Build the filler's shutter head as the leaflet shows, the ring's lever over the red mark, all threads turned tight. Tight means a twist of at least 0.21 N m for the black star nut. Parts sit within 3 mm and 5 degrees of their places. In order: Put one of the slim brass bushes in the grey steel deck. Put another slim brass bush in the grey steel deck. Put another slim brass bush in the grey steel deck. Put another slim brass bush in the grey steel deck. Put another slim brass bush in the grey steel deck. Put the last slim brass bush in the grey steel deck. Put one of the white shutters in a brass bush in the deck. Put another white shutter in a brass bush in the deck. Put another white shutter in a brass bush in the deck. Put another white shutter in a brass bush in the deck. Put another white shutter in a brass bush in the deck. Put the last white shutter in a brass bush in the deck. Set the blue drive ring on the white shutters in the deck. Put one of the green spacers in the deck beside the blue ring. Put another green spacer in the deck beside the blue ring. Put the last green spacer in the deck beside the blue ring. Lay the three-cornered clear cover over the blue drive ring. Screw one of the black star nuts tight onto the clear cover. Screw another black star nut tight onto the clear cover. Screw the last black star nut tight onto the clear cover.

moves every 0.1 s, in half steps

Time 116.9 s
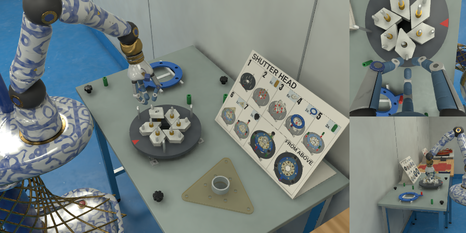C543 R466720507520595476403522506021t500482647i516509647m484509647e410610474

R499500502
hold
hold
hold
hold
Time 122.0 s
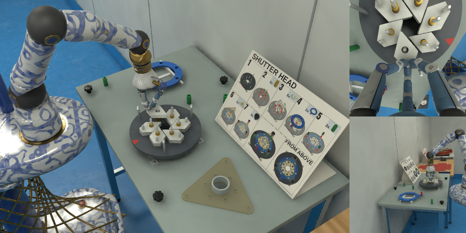C543 R467723502506599492405503471004t500490647i509506647m492505646e416616459

R500512500i486489490
R503508499
R503506499
R503502499
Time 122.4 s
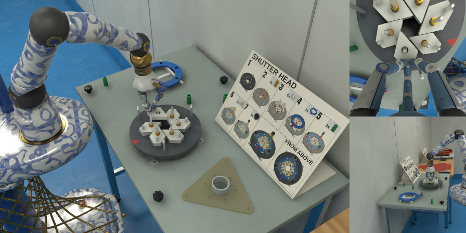C543 R468725502506599492404503471004t500490647i509505647m492505646e417617459

R503500499
R500502500
R496506501
R496512501
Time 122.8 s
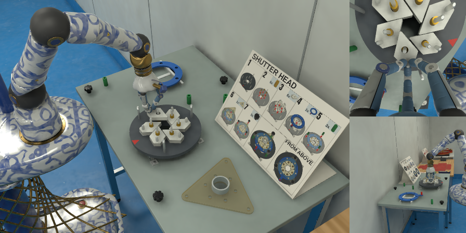C543 R468726502506599492404503471004t500490647i509505647m492505646e417617459

R497516501
R500520500500498500500
R501518498500496500500t500509495i489492493m509494495
R501512498t500503499i496497498m503498499
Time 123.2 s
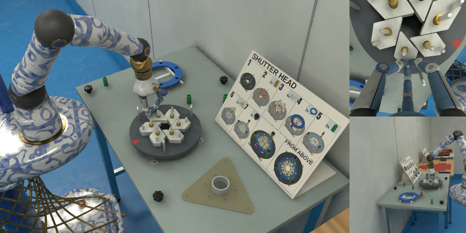C543 R468730502506599492405503469005t500489647i509505647m491505646e420618459

R500506500500498500500t500499500i501500500m500501500
Rt500499500i501501500m499501500
R500500500t500499499i501501499m499501499
Rt500498499i502501499m498501499
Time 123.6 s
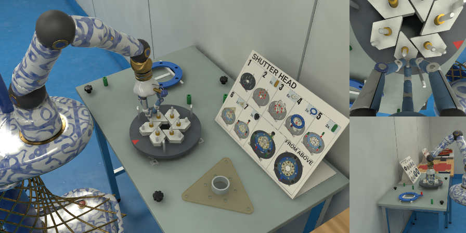C543 R468731502506599492405503468009t500487647i511507647m490506647e420619459

Rt500495500i505502500m495503500
Rt500494500i505503500m494504500
hold
hold
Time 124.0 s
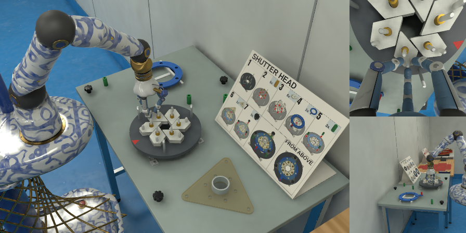C543 R468730502506599492405503468020t500482647i516509647m485509646e420619459

R500488500
R500474500m500500501
R499458497504502501500
R500450494509506505500i500499500
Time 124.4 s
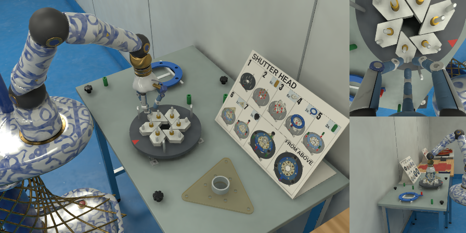C543 R467724502506600494405503469022t500481647i517510647m484510647e417617459

R501456492512508508500
R501472492511508510500
R499492496508506507500
R501508498503502503500
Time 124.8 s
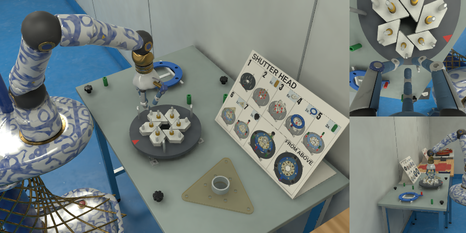C543 R467720500500600500403500474022t500481647i517509647m484510647e414617454

R500510500
hold
hold
hold
hold
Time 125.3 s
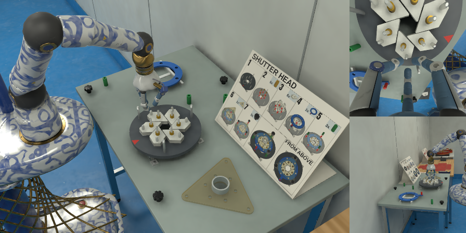C543 R467721500500600500403500474022t500481647i517509647m484510647e415617454

R499512502
R501526503
R501536503
R501538503
